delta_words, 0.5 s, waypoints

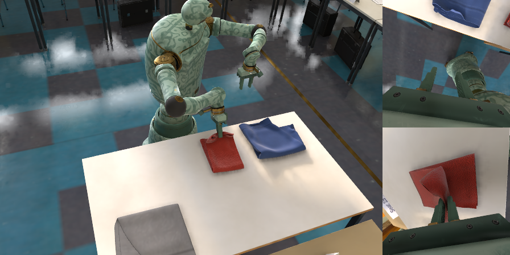R 196 1258 1236, 14 91 -38, -25 40 88, 8. L 352 1180 1548, 0 100 1, -92 0 -39, 45. Base. Camera 2150, 3 70 71, 100 -4 0

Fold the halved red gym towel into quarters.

R left 5 down 37 away 20 tipnear 10 tipright 3 close 3 L near 1 B500500500
